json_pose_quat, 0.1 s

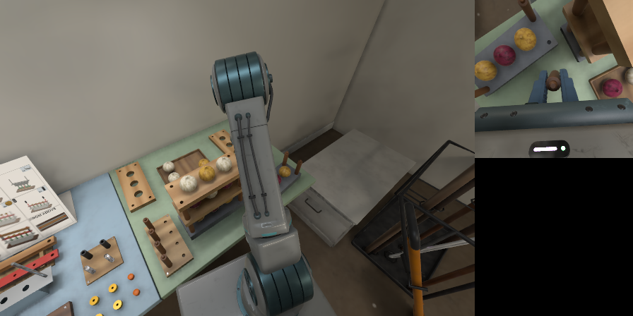R 496 -148 173, -34 8 -94, 21 98 0, 18. Base. Camera -4 116 771, 62 -28 -73, -41 -91 0
{"arm": {"position": [0.496, -0.148, 0.173], "rotation": [0.174, -0.105, -0.979, -0.020], "gripper": 0.018}, "base": [0.000, 0.000, 0.000]}

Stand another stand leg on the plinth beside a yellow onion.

{"arm": {"position": [0.474, -0.155, 0.161], "rotation": [0.173, -0.190, -0.966, -0.031], "gripper": 0.009}}
